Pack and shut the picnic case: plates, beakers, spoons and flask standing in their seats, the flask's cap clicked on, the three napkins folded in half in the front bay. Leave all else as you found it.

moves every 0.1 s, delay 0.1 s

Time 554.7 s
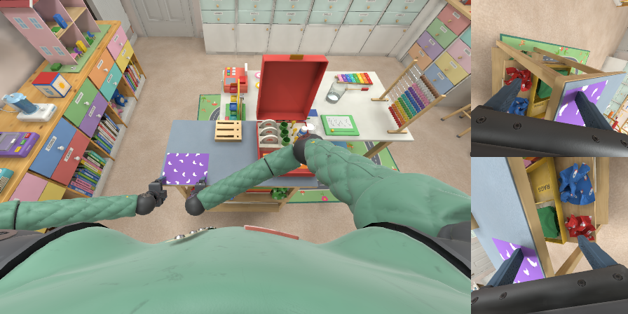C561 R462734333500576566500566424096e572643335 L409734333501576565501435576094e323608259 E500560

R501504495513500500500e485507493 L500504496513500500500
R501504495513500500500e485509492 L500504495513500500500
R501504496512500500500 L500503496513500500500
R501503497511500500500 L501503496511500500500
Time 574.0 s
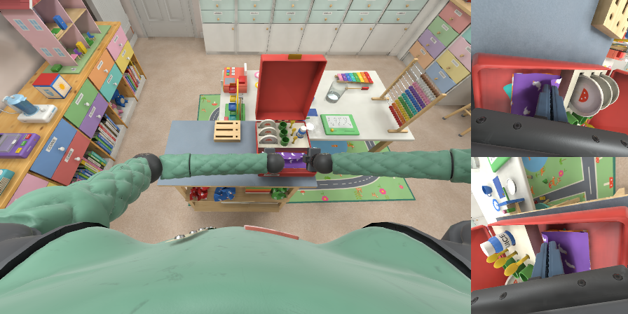C561 R595715368500580560499560420002e680591288 L542715368500580560501440580002e417654320 E500560

R500503490499500500500 L499503490
R499503491 L499503490499500500500
R499503491 L499503491
R499503492 L499503492
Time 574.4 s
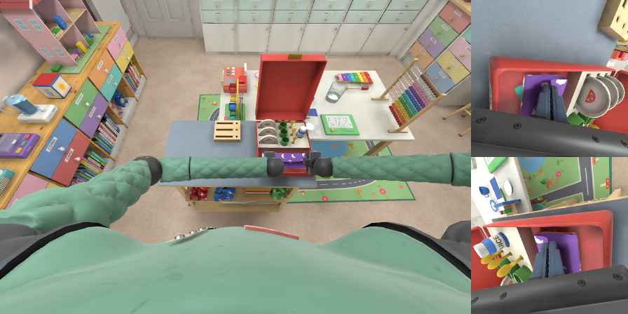C561 R595717365500580559499559420002e680592287 L542717364500581559501441581002e417656318 E500560

R499501494 L499502494
R499500496 L499500496
L499499498
hold
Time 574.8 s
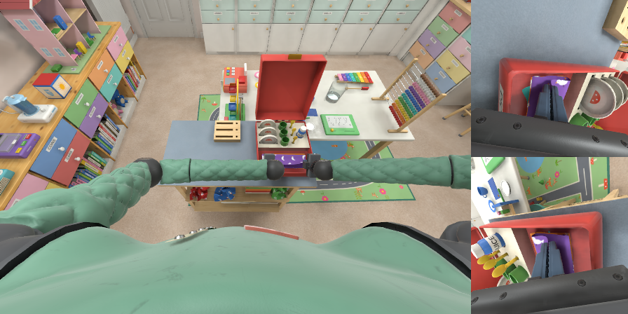C561 R595719362500580559499559420002e680593286 L542718362500581559501441581002e417657317 E500560

hold
R499498499500500500515 L499499499500500500515
hold
hold
L500498499
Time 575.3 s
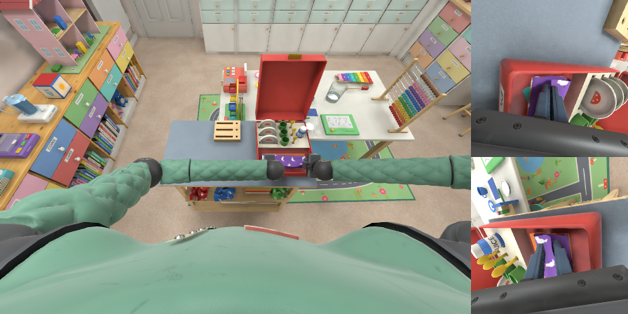C561 R595719362500580559499559420017e680593286 L542719362500581559501441581011e417657317 E500560

hold
hold
R499498499 L499498499
R499496498 L499496498
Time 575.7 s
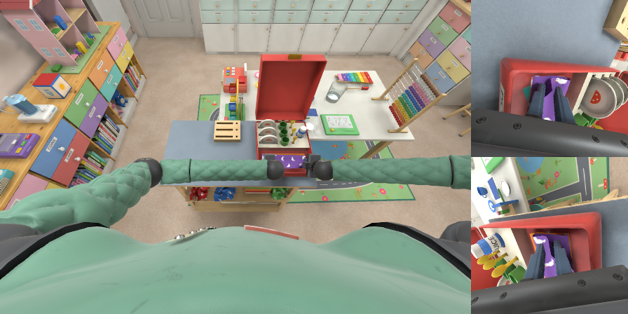C561 R595719362500580559499559420017e680593286 L542718362500581559501441581017e417657317 E500560

R499494496e500496504 L499494496
R500493495e501494503 L499493495
R499492494e502496499 L499492494
R499490493 L499490493
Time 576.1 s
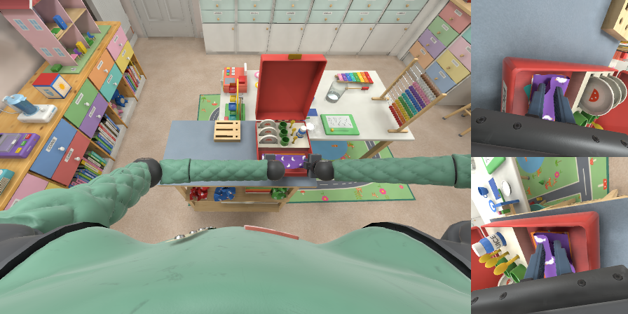C561 R595717361500580559499559420017e681591286 L542716361500581559501441581017e417657317 E500560

R499489491 L499489492e502498504
R500487491 L499487491e502497504
R499485489 L499485490e502498502
R499483488 L499484488e502499501
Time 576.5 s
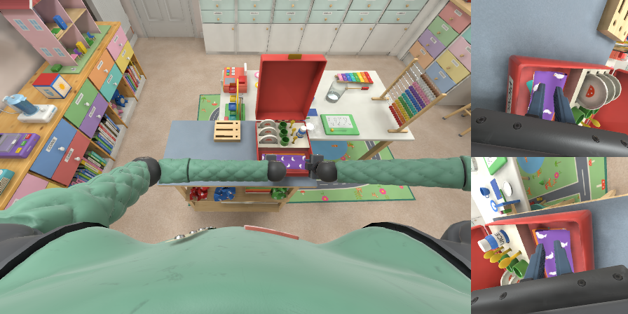C561 R595712358500580559499559420017e683589283 L542712357500581559501441581017e416656317 E500560

R499482487 L499483487e502500502
R499482487 L499482486e502500502
R499483488 L499483488e503499502
R499485490 L500485490
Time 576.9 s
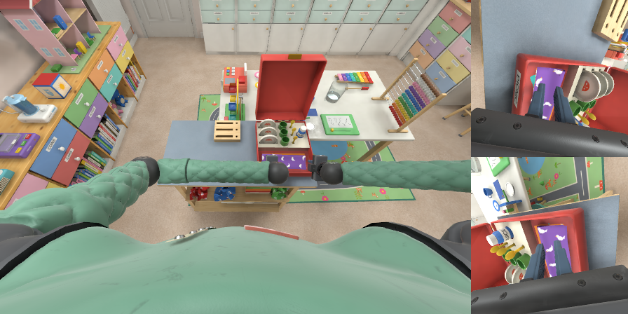C561 R595705353500580559499559420017e685585279 L542705352500581559501441581017e416656318 E500560

R499489492 L499489493
L499495496
hold
hold
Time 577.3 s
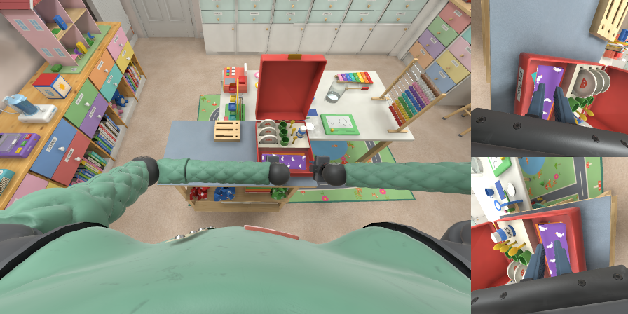C561 R595702350500580559499559420017e687583276 L542702350500581559501441581017e415656318 E500560

hold
R498493501499500500500 L495495496
R497486503497500500503 L489491493
R495478506496500500500 L481487489
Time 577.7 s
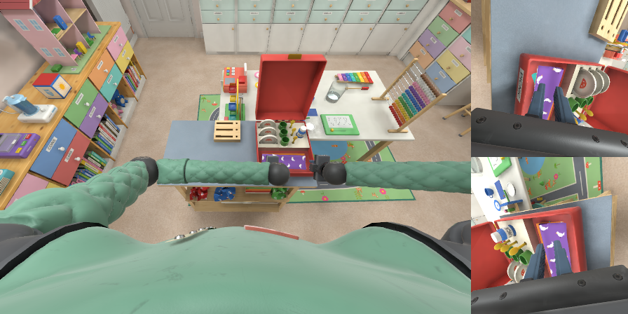C561 R594700351500581558499558419017e687582276 L540701349500581559501441581017e415656317 E500560

R493472509495500499505 L475485486
R491465512493500499500 L470484485
R491459515491500500500e500480512 L467485485501502500513e470491498
R490455517491500500500 L467489487503507499500e462485499
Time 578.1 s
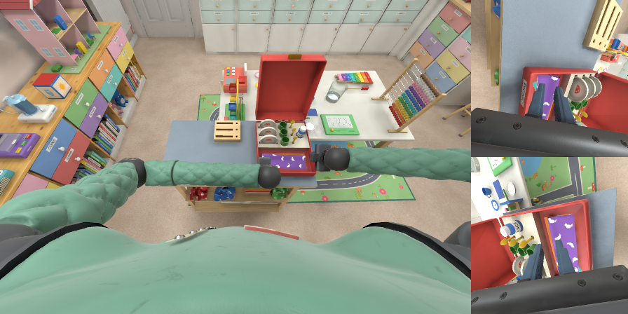C561 R592688356500586551500551414022e688577278 L530695344501581559501441581017e405654316 E500560

R490454520490500500504 L467494489504512498526e454481499
R490456522490500500500 L467498490505515498500
R490457525491500500500 L466499491505516499512
R490460529492500500500 L466500491505516499500
